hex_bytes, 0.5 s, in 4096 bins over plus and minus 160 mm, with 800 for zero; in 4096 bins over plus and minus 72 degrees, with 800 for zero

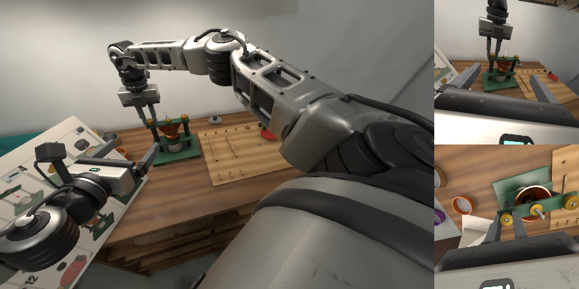R -246 314 454, 0 100 0, 97 0 25, 24. L -208 259 260, 10 17 98, 99 0 -10, 106. Base. Head -44 44. Camera 501, 0 69 72, 100 0 0

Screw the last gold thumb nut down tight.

8008008047FB7FEE41FFD80080080080080080009D800800800800800
